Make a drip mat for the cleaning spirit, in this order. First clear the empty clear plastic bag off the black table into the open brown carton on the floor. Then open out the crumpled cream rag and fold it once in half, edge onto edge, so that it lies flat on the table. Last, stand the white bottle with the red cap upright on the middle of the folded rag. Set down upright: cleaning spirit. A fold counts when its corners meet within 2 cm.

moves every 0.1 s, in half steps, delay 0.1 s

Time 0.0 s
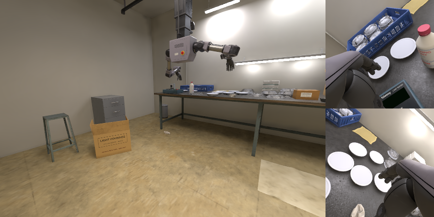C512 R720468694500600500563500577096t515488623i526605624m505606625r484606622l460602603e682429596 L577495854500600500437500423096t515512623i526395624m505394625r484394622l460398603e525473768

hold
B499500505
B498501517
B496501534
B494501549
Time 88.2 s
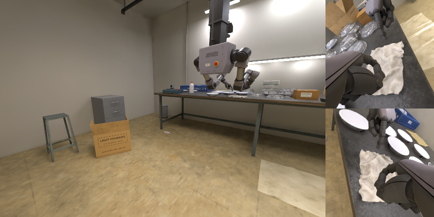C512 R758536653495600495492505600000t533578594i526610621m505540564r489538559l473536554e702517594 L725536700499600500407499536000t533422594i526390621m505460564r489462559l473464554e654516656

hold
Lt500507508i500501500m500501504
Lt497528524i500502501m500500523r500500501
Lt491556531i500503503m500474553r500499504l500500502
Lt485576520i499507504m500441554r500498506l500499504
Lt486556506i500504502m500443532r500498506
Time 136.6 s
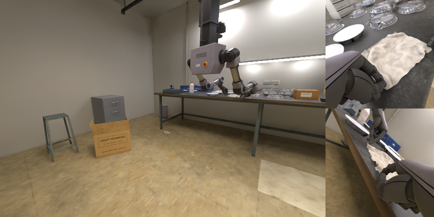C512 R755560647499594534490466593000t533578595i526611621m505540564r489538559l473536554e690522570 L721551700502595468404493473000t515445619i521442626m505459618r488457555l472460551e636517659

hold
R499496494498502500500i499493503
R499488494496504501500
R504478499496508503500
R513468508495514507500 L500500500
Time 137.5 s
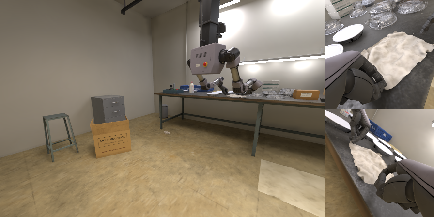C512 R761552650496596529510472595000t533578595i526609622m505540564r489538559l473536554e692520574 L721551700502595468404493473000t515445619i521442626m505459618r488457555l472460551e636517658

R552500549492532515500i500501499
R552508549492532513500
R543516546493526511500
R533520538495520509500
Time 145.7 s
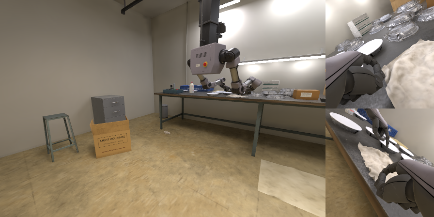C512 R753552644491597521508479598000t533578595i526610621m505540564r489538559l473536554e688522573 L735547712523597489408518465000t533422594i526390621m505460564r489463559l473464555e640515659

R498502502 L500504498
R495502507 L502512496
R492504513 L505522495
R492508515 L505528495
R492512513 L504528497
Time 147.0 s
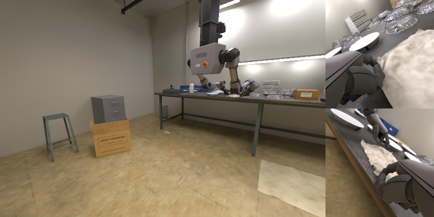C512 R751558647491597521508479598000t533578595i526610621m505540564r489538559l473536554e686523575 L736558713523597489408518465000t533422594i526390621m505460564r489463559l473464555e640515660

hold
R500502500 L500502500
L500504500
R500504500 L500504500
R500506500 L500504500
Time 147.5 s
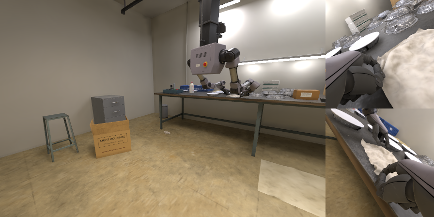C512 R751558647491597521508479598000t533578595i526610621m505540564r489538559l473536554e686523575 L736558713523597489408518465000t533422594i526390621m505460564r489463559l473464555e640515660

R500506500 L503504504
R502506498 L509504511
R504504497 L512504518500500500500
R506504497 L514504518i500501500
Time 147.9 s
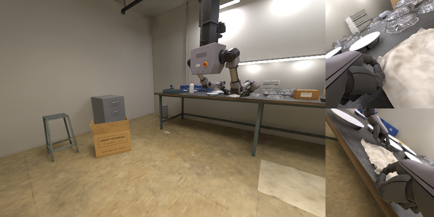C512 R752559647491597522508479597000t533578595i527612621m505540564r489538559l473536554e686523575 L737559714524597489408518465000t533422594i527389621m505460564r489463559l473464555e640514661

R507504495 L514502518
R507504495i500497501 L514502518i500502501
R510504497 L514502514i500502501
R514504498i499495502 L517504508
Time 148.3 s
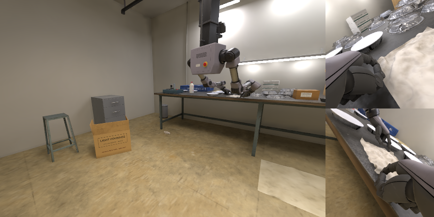C512 R754559646491597522508479597000t533578595i527612620m505540564r489538559l473536554e688522574 L740559718524596489408519465000t533422594i527389621m505460564r489463559l473464555e644509666

R518504498 L520504504
R520504499i499495502 L522504503
R516504500i499494502 L516504500i500502501
R508504499i499494502 L508504497
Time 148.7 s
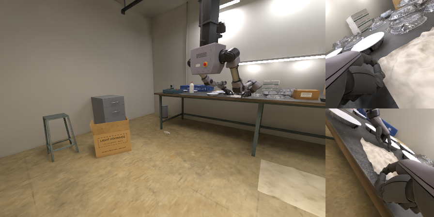C512 R757559647491597522508478597000t533578595i527611621m505540564r489538559l473536554e691520574 L745559720524596489408519465000t533422594i526390621m505460564r489463559l473464555e648504668

hold
hold
R499498496498502500500i499495502
R500490496498504500500
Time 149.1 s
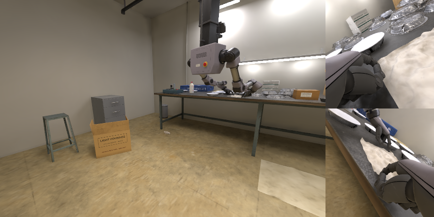C512 R758558646492597522508478597000t533578595i526609621m505540564r489538559l473536554e691520574 L745559720524596489408519465000t533422594i526390621m505460564r489463559l473464555e648504668

R506480499498508502500i500496502 Li500502500
R513472506500512504500i500500501
R526470517501518506500i500503499
R537474525501522506500i500503498 Li500503501
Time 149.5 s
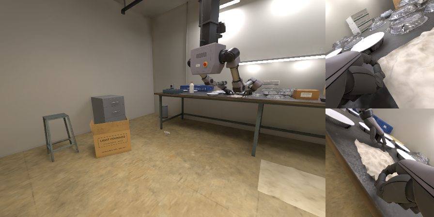C512 R760554647491597523515479597000t533578595i526607623m505540564r489538559l473536554e692520575 L745559719524596489408519465000t533422594i527389621m505460564r489463559l473464555e648504668

R548486532501528506500 Li500504502
R556498539501530508500i500502499
R555508541501530508500
R552514539501526506500
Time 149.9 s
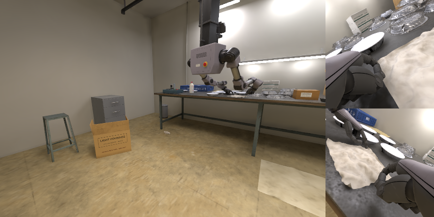C512 R772552656490596526538480590000t533578595i526610621m505540564r489538559l473536554e699512583 L745559720524596489408519465000t533422594i526390621m505460564r489463559l473464555e648504668

R538522533501520504500 L498504498
R527524528502514502500
R515524522500508500500
R506520515
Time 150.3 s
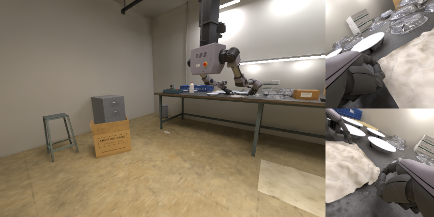C512 R778557662490596527548481585000t533578595i526610621m505540564r489538559l473536554e704504588 L745559720524596489408519465000t533422594i526390621m505460564r489463559l473464555e648504668

R501516508
R500510504
R500504502
hold
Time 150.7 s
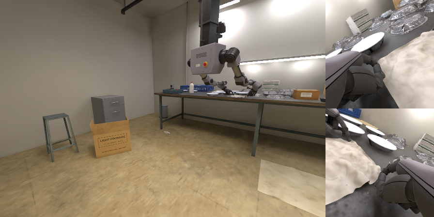C512 R779559664491596527548480585000t533578595i527611621m505540564r489538559l473536554e704503589 L745559720524596489408519465000t533422594i526390621m505460564r489463559l473464555e648504668

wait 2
R498504500i500499501
hold
R500504500
R504506500
R510506501
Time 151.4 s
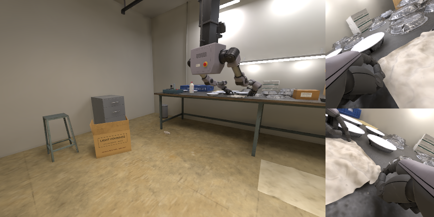C512 R779559664491596528548480585000t533578595i527611621m505540564r489538559l473536554e704503589 L745559720524596489408519465000t533422594i526390621m505460564r489463559l473464555e648504668

R516504500
R518504500
R518504500
R518504500
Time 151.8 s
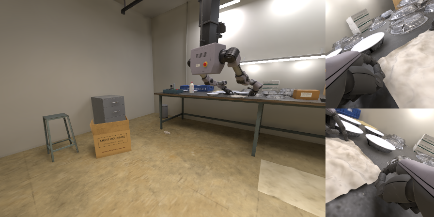C512 R782559665491595528548479585000t533578595i527612621m505540564r489538559l473536554e708498591 L745559720524596489408519465000t533422594i526390621m505460564r489463559l473464555e648504668

R514504498
hold
hold
R498504498
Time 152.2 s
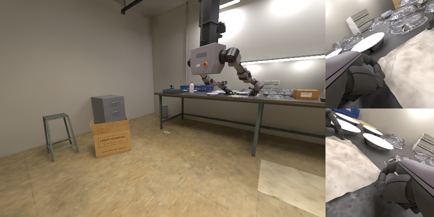C512 R785559665491596528548480585000t533578595i527612621m505540564r489538559l473536554e713489593 L745559720524596489408519465000t533422594i526390621m505460564r489463559l473464555e648504668

Ri500497501
hold
Ri500496501
R499500496i500495501 L499500496
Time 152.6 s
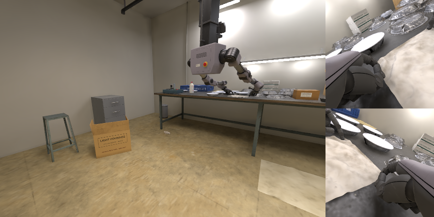C512 R785559665491596528548480585000t533578595i527612621m505540564r489538559l473536554e714489593 L745559720524596489408519465000t533422594i526390621m505460564r489463559l473464555e648504668

R499492496 L497494496i500502501
R495482495i500496501 L495482493500502502500
R488470497496498500500 L491470491501506504500
R480460496492492497500i500502500 L488460486503514506500i500498499
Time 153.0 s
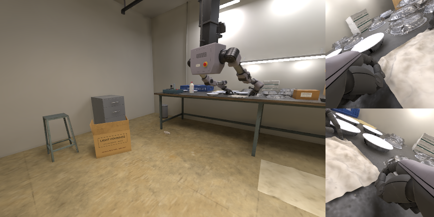C512 R784557664491596527548480585000t533578595i526607622m505540564r489538559l473536554e711493592 L744557719523597489408518466000t533422594i526392622m505460564r489463559l473464555e648505668

R470454496489488495500 L484454480507520509500
R466456496487488494500i500502500 L481456475507524509500
R464464496487486494500 L479464473507524509500
R470472496491488495500 L483472478507522509500
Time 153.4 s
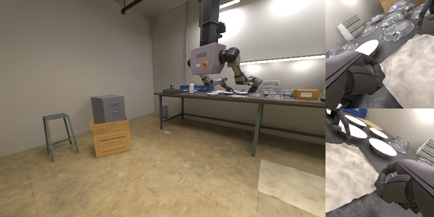C512 R778547663493598518540486590000t533578595i526610622m505540564r489538559l473536554e703503592 L740547714516598491403514481000t533422594i526390621m505460564r489463559l473464555e646507665

R478482497492492497500 L490480485505516507500
R486488500494494499500 L495488491501508504500
hold
hold
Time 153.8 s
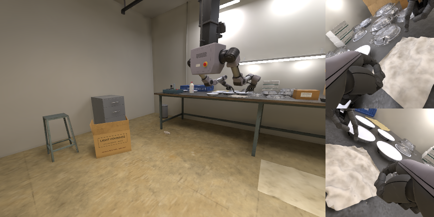C512 R773544662494599513535490593000t533578595i526610622m505540564r489538559l473536554e701504593 L738543711511599493401510491000t533422594i526390621m505460564r489463559l473464555e647507664

hold
hold
Lt500502502m500500501
L500500500t499515515i500501501m500502512r500500501
Lt493547531i500503502m500491540r500499503
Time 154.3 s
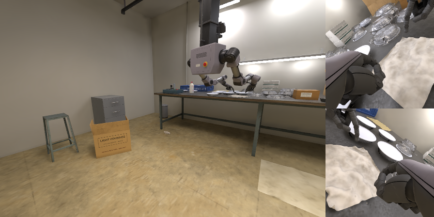C512 R773544662494599513535490593000t533578595i526610622m505540564r489538559l473536554e701504593 L738543711511599492401510491000t533426599i526390621m505461567r489463559l473464555e647507664

Lt488573527i499505503m500459556r500499504l500499502
Lt486565513i500503502m500436544r500498506l500499504
Lt488545498i500502501m500446518
Lt493522496m500471502r500498503l500499503
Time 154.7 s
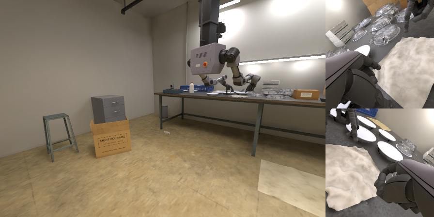C512 R773544662494599513535490593000t533578595i526610622m505540564r489538559l473536554e701503593 L738543711511599492401510491089t518502626i526394624m505403626r489461565l473463558e647507664

Lr500499501
hold
hold
Rt499496505m500499502
Rt497477521i500499501m500497517r500500501
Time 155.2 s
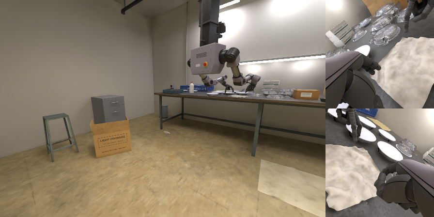C512 R773544662494599513535490593000t533578595i526610622m505540564r489538559l473536554e701503593 L738543711511599492401510491096t515512623i526395624m505394626r489460566l473462560e647507664

Rt492450530i500497502m500519548r500501503l500500502
Rt487428523i500496502m500549556r500501505l500501504
Rt485436508m500560539r500501505
Rt490458498m500542512r500502504l500501503
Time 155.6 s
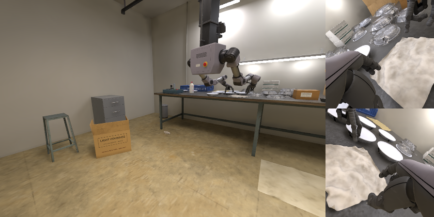C512 R773544662494599513535490593038t525530626i526607623m505558614r489538562l473536556e701503593 L738543711511599492401510491096t515512623i526395624m505394626r489460566l473462560e647507664

Rt495481496m500524500
hold
hold
hold
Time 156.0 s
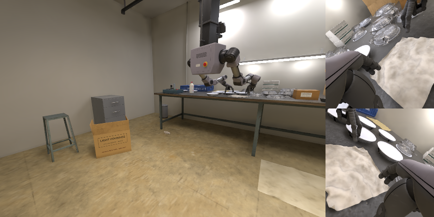C512 R773544662494599513535490593096t515489623i526606624m505605626r489540566l473537559e701503593 L738543711511599492401510491096t515512623i526395624m505394626r489460566l473462560e647507664

R498500500t500502501i500496502m500498500 L498500498502502500500t500496501i500504501m500502500
R496500500500498498500t500504502i499494502m500495500 L497500496502504500500t500494501i499506501m500505500
R490500499498498498500i499492501 L495500493502504502500t500493501i499507501
R486498496496496498500t500506501m500495500 L493498491502506502500t500494500i499506500m500505499
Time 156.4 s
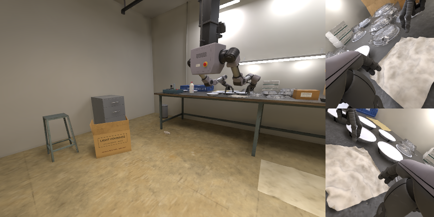C512 R773543662495599513534490594095t515491624i525601626m505602626r489540566l473537559e700504593 L737543711510599493401510493094t515507624i525400625m505397626r489460566l473462560e647507664

R484498498t499506501i500497500m500496500 L489498489502508502500t500494500i500505500m500504500
R482498498496496500500t499507500i500496500m500495500 L488498486501508504500t500495500i500505500m500505500
R480498498496494498500t500508500i500496500m500493500 L488498484503508504500t500494500i500505500m500507500
R480498498496494498500t500509500i500495500m500491500 L490498487504510502500t500494500i499506500m500506500
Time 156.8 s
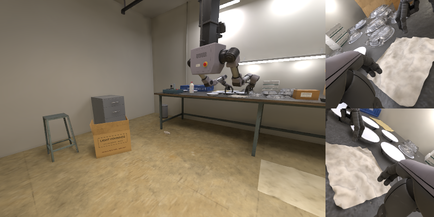C512 R769543662495599510531492595081t515499625i525594626m505597625r489540566l473537559e697506593 L735543708508600494400507498080t515500624i525407625m505403625r489460566l473462560e646509662

R480498496496494498500t500509500i499494500m500489500 L490498487502510502500t500494500m500507500
R480496496494494497500t500504500i499491500m500490500 L488498486501508504500t500493500i499506500m500506500
R482496498t500504500i499490500m500495500 L490496487503508504500m500508500
R482498498496496498500t500504500i499490500m500495500 L490498487503510504500t500494500i499506500m500509500
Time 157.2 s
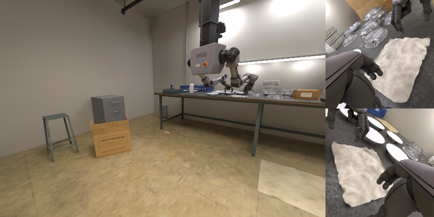C512 R766542661497600507527494596063t515508625i524587626m505585626r489540566l473537559e695508593 L733542706506600496400506504066t515493624i524413625m505411625r489460566l473462560e646510661

R482500496494494497500t500507500i499495500m500495500 L488498486503510504500t499493500i499507500m500510500
R480496498494494497500t500509500i500495500m500494500 L488498486502508502500i499509500m500510500
R480496498496496500500t500510500i499494500m500495500 L490496487502508502500t500493500i499510500m500510500
R480498498496494500500t500509500m500494500 L490498487503510504500t500492500i500505500m500505500
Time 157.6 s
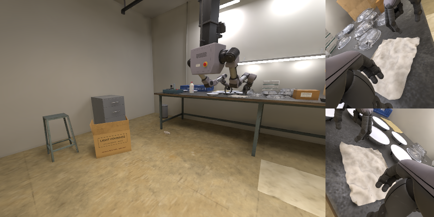C512 R761542660499600503523497597046t515516625i523577626m505578626r489540566l473537559e690510595 L730542703503600498401503512045t515484624i523424625m505425625r489460566l473462560e645511658

R484500496496494498500t500504500i499495500m500494500 L490498487503508504500t500497500i500505500m500503500
R488498499496496498500t500500499i500498500m500498500 L491498489502506502500t500497500
R490498499t500507498i500494499m500496499r500500499 L493500493m500502500
R492498501t500501500i500499500m500498500r500499500 L496500498500504500500t501488498i500506499m500506498r500500498l500500498
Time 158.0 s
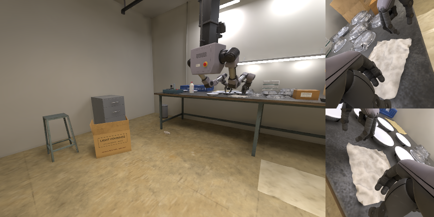C512 R758541659500600501520499598034t515522624i523571626m505572626r489540566l473537559e688510595 L728542700500600500401500517034t515479624i523430625m505429625r489460566l473462560e645512657

Rt500503499i500497499m500497499r500499500 L500498498t500498500i500499500m500501500r500500501l500500499
Rt500498501i500502500m500500501r500500501 Li500498500m500498500r500500501l500500501
Rm500501500 Lm500497501r500500501l500500501
hold
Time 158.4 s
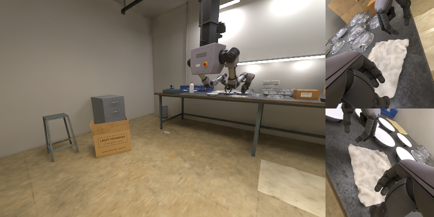C512 R757541659500600501520499598030t515525624i522569625m505570625r489540566l473537559e688510596 L728541700500600500402500519030t515475624i523430625m505431625r489460566l473462560e645512657

R500502498 L500502500500500502500
R496510500496500500500 L498510504501500504500
R492520499494500501500m500499500 L497520508501500506500
R486532498492500501500 L495532511501500508500
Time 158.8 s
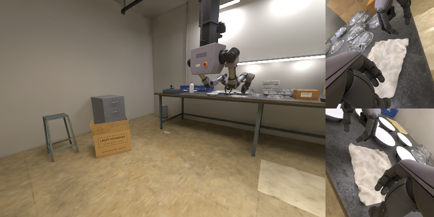C512 R757543659500600499520501598032t515524625i523570625m505571625r489540566l473537559e687511596 L727543700499600500402498519032t515476624i523430625m505430625r489460566l473462560e645511657

R486540498490502503500 L496540514503502510500
R488538499 L497540510
R496528500496500500500 L500530504
R498522500 L500520500500500500500
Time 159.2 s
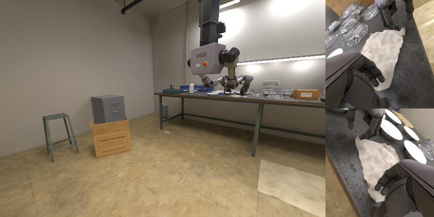C512 R754549659499600494521506598031t515523625i523570625m505570625r489540566l473537559e685511596 L726550702493600502402493519032t515476624i523430625m505430625r489460566l473462560e645510659

R498514502500500500500 L500514500
R500506500 L500506500
L500502500
hold
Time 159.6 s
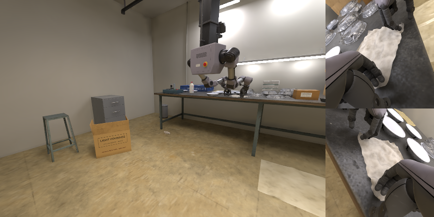C512 R754553658499600493521507598031t515523625i523570625m505570625r489540566l473537559e685512596 L726553702493600502402493519032t515476624i523430625m505430625r489460566l473462560e645511659

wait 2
R500502500
Rt500503500i500499500m500499500 L502502500t500498500i500501500m500502500
R500502504i500499500m500499500 L504502499t500497500m500501500
R501504506t501509498i500496499m500496499r500500499 L504500499t501488497i500505499m500505498r500500498l500500498
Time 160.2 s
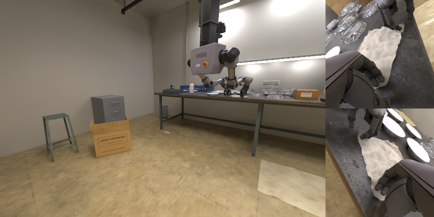C512 R754553658499600493521507598031t515524625i523570625m505569625r489540566l473537559e685512596 L726553702493600502402493519031t515476624i523430625m505430625r489460566l473462560e645511659

R501502506t500502500i500499500m500499500 L506500499t500498500i500502500m500503500r500500499l500501500
R501502506t500503500i500498500m500497500 L506500499t500498501i500504501m500504501r500500501l500500501
R501500506t499502501i500498501m500496501 L506500497m500503501r500500501l500500501
R501500508t500504500i500497501m500495501r500500501 L506500499t500497500i500505500m500505500
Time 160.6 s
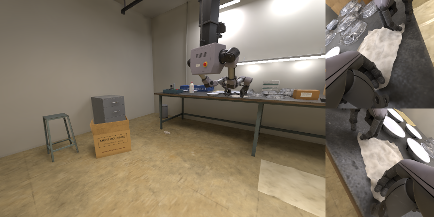C512 R755553660499600493521507598021t515530624i522565624m505565625r489540566l473537559e686511597 L728553702493600502402493519021t515471624i522435626m505435625r489460566l473463560e646510659

R501502508t500504500i500497501m500496500 L508500499t500495500i499506500m500505500
R501502506t500505500i500496500m500495500 L508500499t500495500i499506500m500505500
R501502506t500504500i500496500m500495500 L506500499t500496500i499506500m500505500
R501502506t500505500i500496500m500495500 L504500499t500495500i499507500m500505500
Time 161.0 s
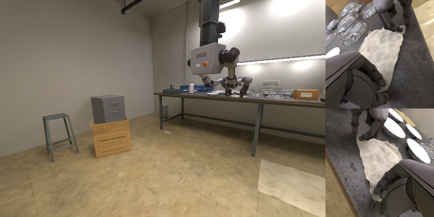C512 R755553661499600493521507598011t515534625i522560625m505560625r489540566l473537559e686510597 L729553702493600502402493520011t515466625i521441626m505441625r489460566l473463560e647509659

Rt500505500i500496500m500495500 L504500499t500495500i499507500m500505500
Rt500505500i500496500m500495500 Lt500495500i499507499m500505500
Rt500505500i500496500m500495500 Lt500495500i499506498m500506500
Rt500506500i500496500m500495500 Lt500494500m500506500
